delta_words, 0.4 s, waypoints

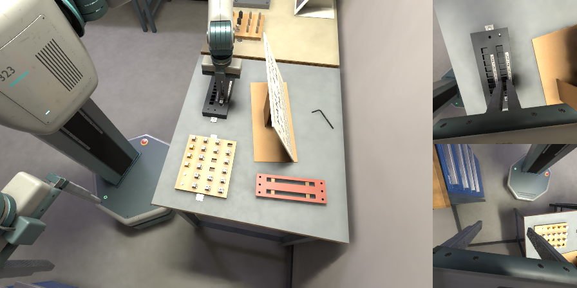R -320 465 49, 0 100 0, 44 0 90, 128. L -11 693 567, 0 100 0, 98 0 -20, 11. Base. Camera 1540, -5 89 45, 100 5 0

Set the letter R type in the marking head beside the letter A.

R right 0 tipaway 0 L right 0 tipaway 0 open 11 B500500500
